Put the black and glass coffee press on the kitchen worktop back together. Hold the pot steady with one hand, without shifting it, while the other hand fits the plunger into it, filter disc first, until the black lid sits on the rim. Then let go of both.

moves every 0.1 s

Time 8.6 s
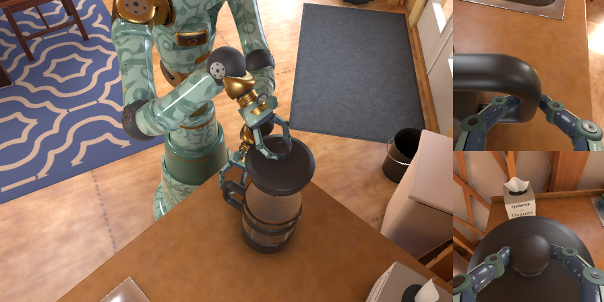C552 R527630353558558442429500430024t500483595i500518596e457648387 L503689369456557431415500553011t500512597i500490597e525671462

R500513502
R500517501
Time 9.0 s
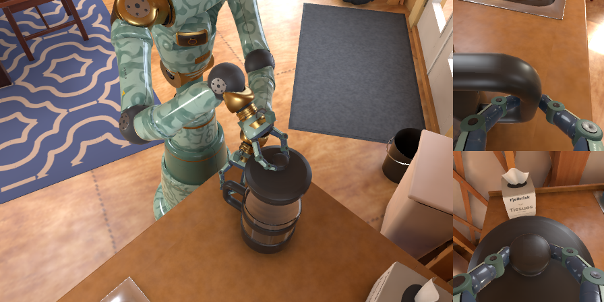C552 R527640353558558442429500430024t500483595i500518596e454653388 L503689369456557431415500553011t500512597i500490597e525671462

R500536502
R500537503
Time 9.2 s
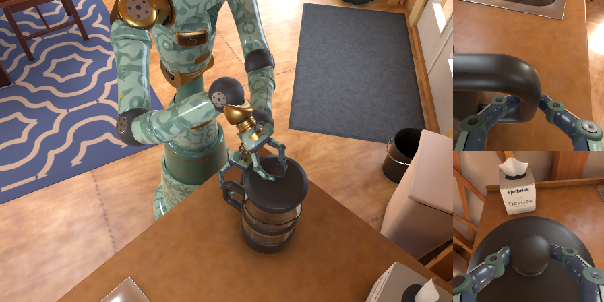C552 R527648353558558442429500430024t500483595i500518596e451657390 L503689369456557431415500553011t500512597i500490597e525671462

R500531503e494517509
R500523502
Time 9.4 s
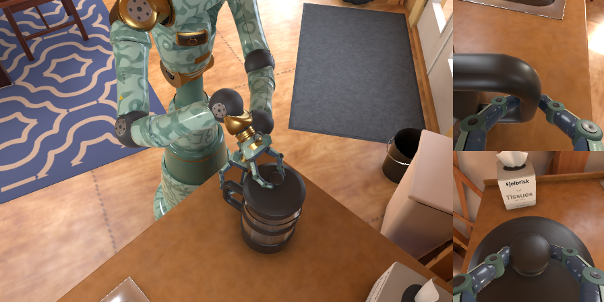C552 R527655353558558442429500430024t500483595i500518596e449661392 L503689369456557431415500553011t500512597i500490597e525671462

R501517502t500530482i500459464
R500513502
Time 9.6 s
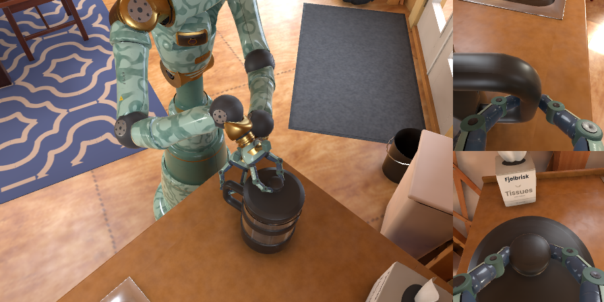C552 R527658353558558442429500430024t500483595i500518596e448663393 L503689369456557431415500553011t500512597i500490597e525671462

R500512502
R500510502
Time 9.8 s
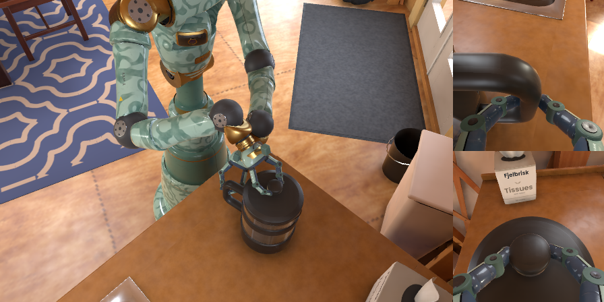C552 R527661353558558442429500430024t500483595i500518596e448664393 L503689369456557431415500553011t500512597i500490597e525671462

R500505502
hold
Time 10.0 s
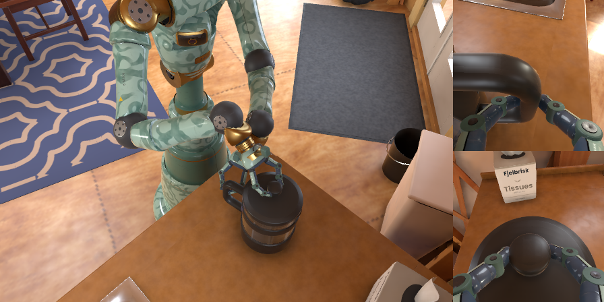C552 R527662353558558442429500430024t500483595i500518596e447664394 L503689369456557431415500553011t500512597i500490597e525671462

hold
R500500501t500517494i500473487 Lt500498499i500503499
Rt500501500i500499500 Lt500499500i500501500
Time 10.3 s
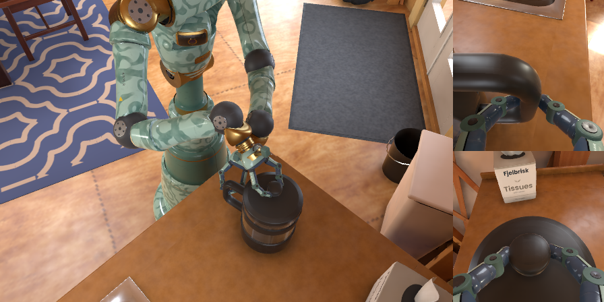C552 R527662353558558442429500430025t500483595i500518596e447664394 L503689369456557431415500553011t500512596i500490597e525671462

Rt500498500i500502500 Lt500502500i500498500
Rt500497500i500503500 Lt500504500i500497500
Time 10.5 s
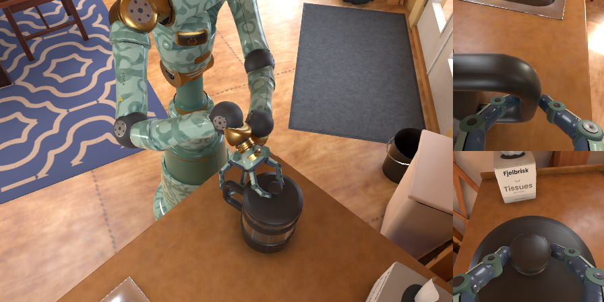C552 R527662353558558442429500430029t500481595i500520596e447664394 L503689369456557431415500553013t500513597i500489597e525671462

hold
Lt500501500i500497500
Ri500501500
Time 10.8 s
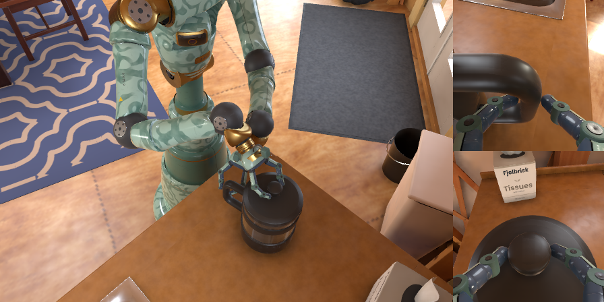C552 R527662353558558442429500430031t500479595i500521596e447664394 L503689369456557431415500553018t500515597i500486597e525671462

Rt500499500i500501500 Li500499500
R496497506t500489501i500510500 L503497506t500511500i500489500
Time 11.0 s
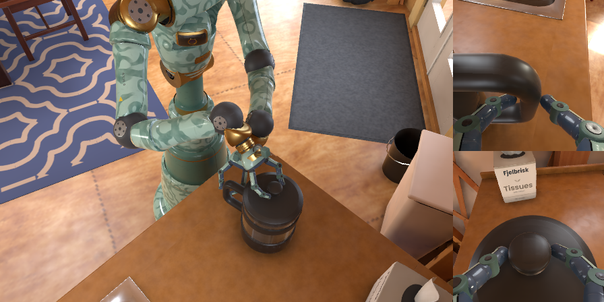C552 R527662353558558442429500430032t500479596i500522596e447664394 L503689369456557431415500553019t500515597i500485597e525671462

R489494512 L507494513t500513500i500487500e505506509
R483488518499499500500 L512491521e510510515
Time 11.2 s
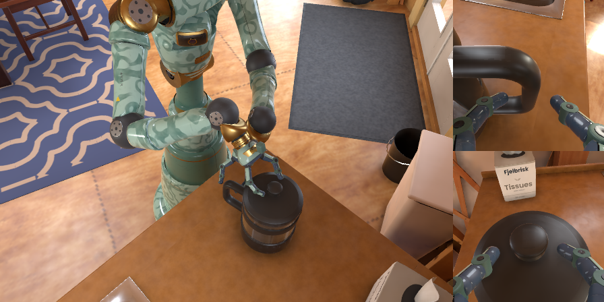C552 R524661356558558442429500429048t500470596i500529597e445664394 L505688372456557431415500553037t500525597i500477597e526672464

R480480522i500504500 L515489527e515510519
R479473523 L518487530e518509521
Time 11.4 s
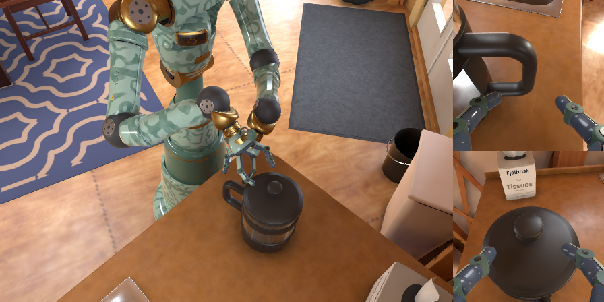C552 R519656360558557442430500429052t500469596i500531597e441664394 L509686378456557430415500553043t500527597i500473597e529675469

R479468523t500499500 L520486532e518508522
R482470520 L518487529
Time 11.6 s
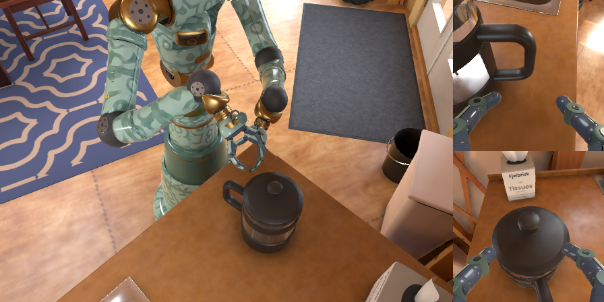C552 R515649365558557442430500429052t500468597i500531597e439662392 L513683385456557430415500553044t500527597i500473597e533677474

R486477515 L513490521
R492486510 L507494513
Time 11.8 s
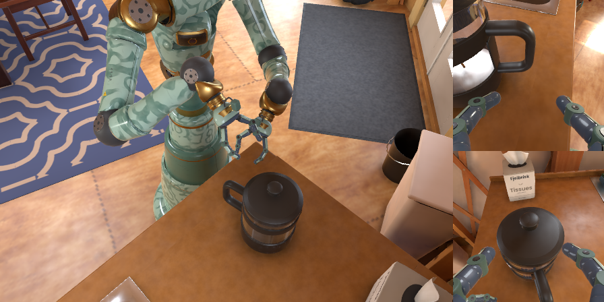C552 R512645367558557442430500429053t500468597i500531597e438659391 L515681388456557431415500553044t500528597i500473597e536678478

R497494505 L503498506500500499500
L500499502
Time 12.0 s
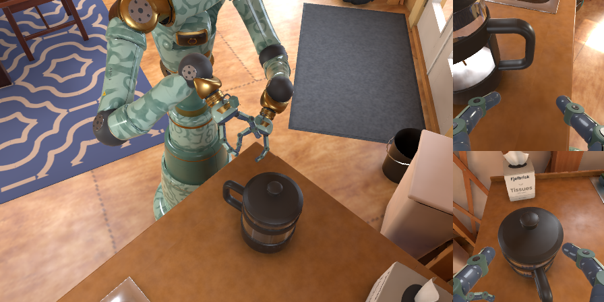C552 R512645368558557442430500429053t500468597i500531597e438659391 L516681389457558431415500553044t500528597i500473597e537678479

hold
hold
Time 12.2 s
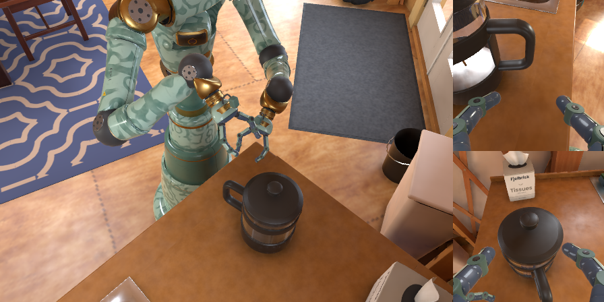C552 R512645368558557442430500429053t500468597i500531597e438659391 L515681389457558431415500553044t500528597i500473597e537678478

hold
hold
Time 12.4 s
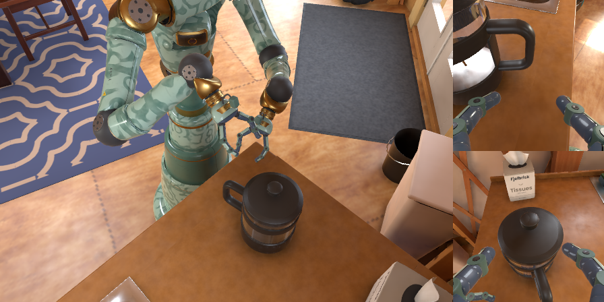C552 R512645368558557442430500429053t500468597i500531597e438659391 L515681389457558431415500553044t500528597i500473597e537678478

hold
hold
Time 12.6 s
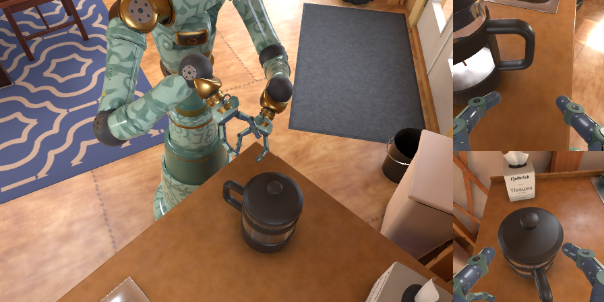C552 R512645368558557442430500429053t500468597i500531597e438659391 L515681389457558431415500553044t500528597i500473597e537678478

hold
hold
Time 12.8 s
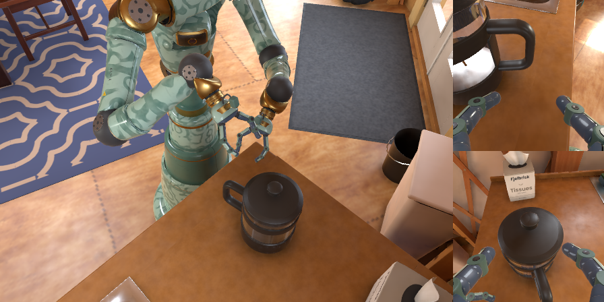C552 R512645368558557442430500429053t500468597i500531597e438659391 L515681389457558431415500553044t500528597i500473597e537678478

done
